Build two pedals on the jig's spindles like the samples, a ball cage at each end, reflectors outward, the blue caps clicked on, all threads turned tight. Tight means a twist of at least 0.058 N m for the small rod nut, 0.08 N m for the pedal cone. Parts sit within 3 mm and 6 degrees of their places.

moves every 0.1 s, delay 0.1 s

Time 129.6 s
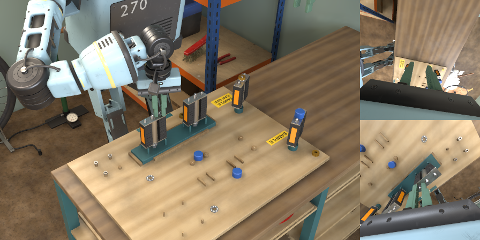C539 R486694497500600500400500496009e413654476 L587646557500600499563500422032e597624626

R500500501500539500500e499492497
R500499501500524500500
R500499501501510500500
hold
hold
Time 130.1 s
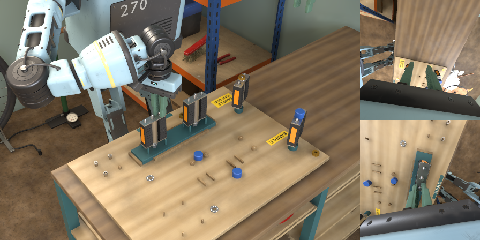C539 R486694497500600501410500544009e413653475 L587647557500600499563500422032e597625626

R500499500500500500510
R500499500500500500506
hold
hold
R500500500500495500500
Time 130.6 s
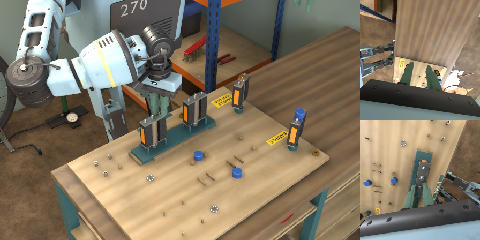C539 R486694497500600501410500543015e413653475 L587647557500600499563500422032e597624626

R500497500500479500500
R500494500500462500500
R500492500500451500500
R500492500500445500500
R500495500500442500500e499489497
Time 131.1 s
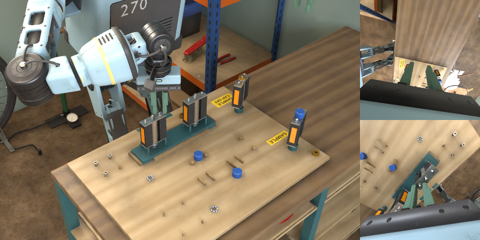C539 R486691497500600500401500486015e413651475 L587647557500600499563500422032e597624626

R500498500500442500500
R500499500500443500500
R500500500500443500500
R500500500500443500500
R500500500500442500500
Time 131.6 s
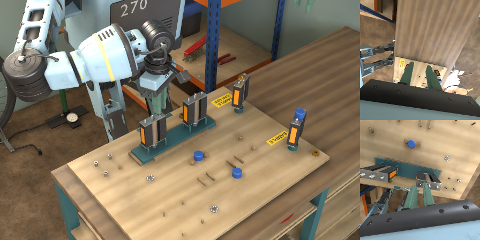C539 R486690497500600500464500407015e413647474 L587647557500600499563500422032e597624626

R500500500500442500500
R500500499500443500500e499493498
R500500499500442500500
R500500500500443500500
R500500500500443500500
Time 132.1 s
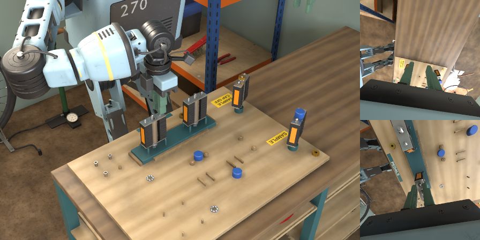C539 R486690497501600500564500423015e413644473 L587647557499600499563500422032e597625626

R500500500500442500500
R500500500500442500500
R500500500500442500500e500493499
R500501500500443500500
R500502500500443500500
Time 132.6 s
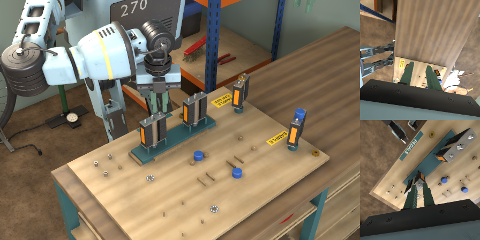C539 R486690497500600500598500520015e413642473 L587646557500600499563500422032e597625626

R500505500500443500500
R500506500500442500500
R500507500500442500500
R500506500500445499500e499497499
R500504500500455499500e499495499
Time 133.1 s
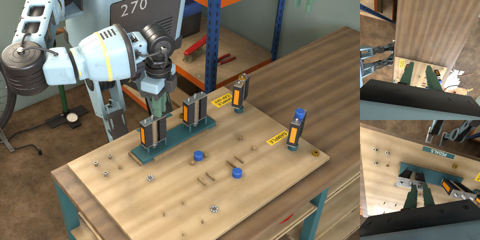C539 R486693497500600500531500595015e413641473 L587647557500600499563500422032e597624626

R500501500500468500485
R500499500500484500500
hold
hold
R500500500500505500500
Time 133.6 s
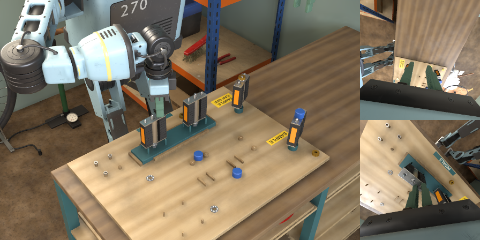C539 R486694497501600500493500600009e412640472 L587647557500600499563500422032e597625626

R500500500500521500500
R500501500500539500500
R500501500500551500500
R500500500500556500500
R500500500500558500500
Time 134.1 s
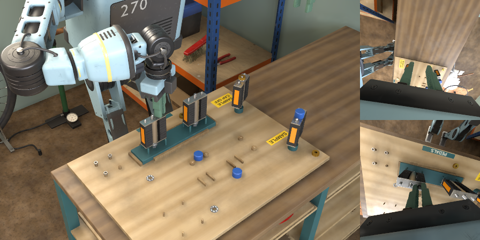C539 R486694497501600500551500586009e412642472 L587647557500600499563500422032e597625626

R500501501501559500500e500503501
R500501501501559500500
R500500501500559500500
R500500501500558500500
R500500501501558500500
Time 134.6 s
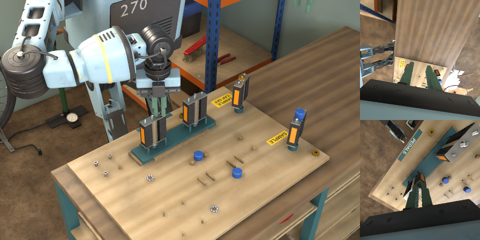C539 R486694497501600500600499496009e412644473 L587647557500600499563500422032e597625626

R501500501501559500500e501503501
R501500501500559500500
R501500501500559500500
R501500501500560500500
R501500500501559500500
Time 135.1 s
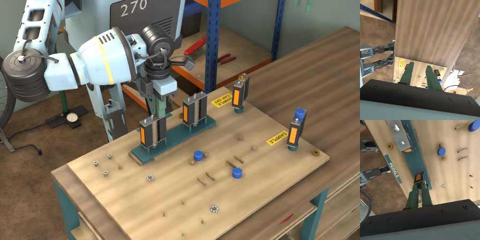C539 R486694497500600500542500409009e412647474 L587647557500600499563500422032e597624626

R501500500501558499500e499505501
R501500501500559499500
R500500501500560500500
R500500501500559500500
R501500500500559500500e500505502
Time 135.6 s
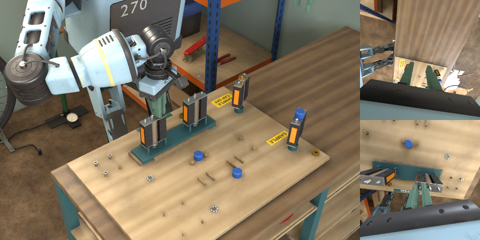C539 R486694497500600500440500420009e413650475 L587647557500600499563500422032e597625626

R500500500500560500500
R500500501500559500500
R500500501500559500500
R500500500500559500500e500506501
R500500500500560499500
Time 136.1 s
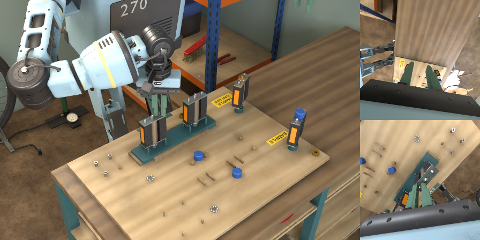C539 R486694497500600500401500515009e413654476 L587647557500600499563500422032e597624626

R500500500500557500500
R500500500500547500500 L500499500
R500500500500533500500
R500500500500517500500
hold
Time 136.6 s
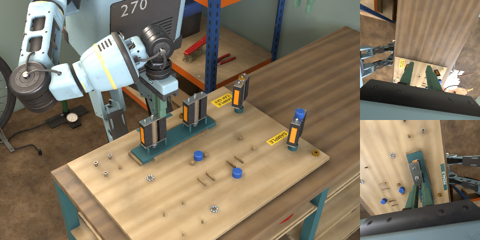C539 R486694497501600500444500583010e413658477 L587646557500600499563500422032e597625626

hold
R500500500500500500510
R500500500500500500505
hold
R498494500500497500500
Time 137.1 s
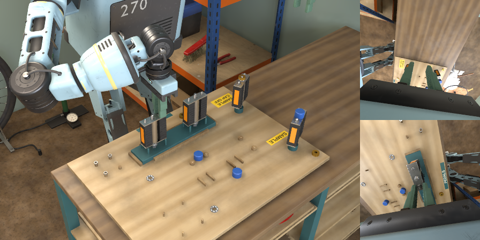C539 R486694497501600500445500584015e413658477 L587646557500600499563500422032e597625626

R497486499500493500500e498485495
R491484496500479500500e490475492
R483487494500462500507e481477493
R477493492500451500500
R475497491500447500500
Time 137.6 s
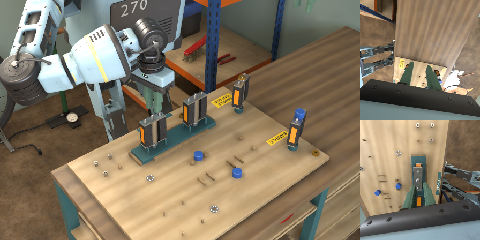C539 R481688495501600500417501555022e409650475 L587647557499600500563500422032e597625626

R476501491500447500500
R476504492500446500500
R476509492500447500500e471485504
R477513492500447500500e471484505
R477518491500448500500e473492507
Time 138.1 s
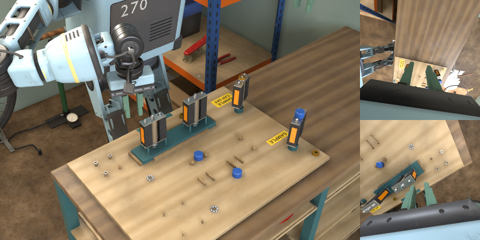C539 R468690490501600500408501461022e393645476 L587646557500600499563500422032e597625626

R477522492500449500500e474499509
R477525492500449500500e475500509
R478526492500449500500e477499510
R479529493500452500500e480503510
R482529494499459500500e484505510
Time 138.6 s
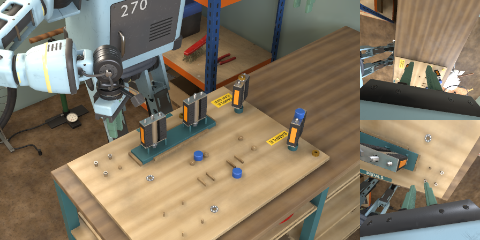C539 R456703486501600501477501403022e379643480 L587646557500600499563500422032e597625626

R487528497500470500500
R494520498500484500500
R497513499500494500500
R500505499
R500501500
